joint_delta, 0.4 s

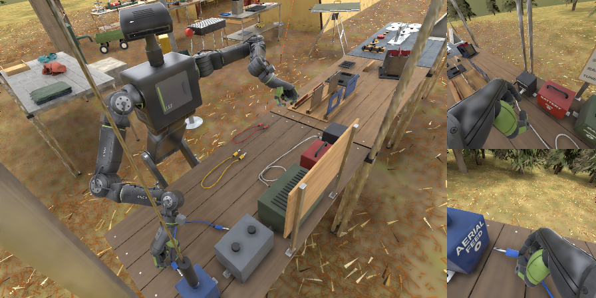R joints 20 42 -32 97 1 -96 133, 490 -414 28, 45 -7 -89, -15 -99 0, 0, tips 17 36 106, 19 53 108, 7 45 63, -10 43 56, -22 42 51. L joints 100 78 -97 132 48 -84 126, 457 336 269, 40 -24 -88, -51 -86 0, 10, tips 17 -29 106, 17 -65 108, 6 -44 74, -10 -40 66, -22 -40 59. Torso joints 442. Base. Camera 923 -476 827, -58 49 -65, 71 69 -11

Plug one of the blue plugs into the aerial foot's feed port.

R536479494467497501478500t501506497i501495497m500500500r500500500l500500500 L500500500500500500500501t500501501i500500500m500500501r500500500l500500499 B500500500
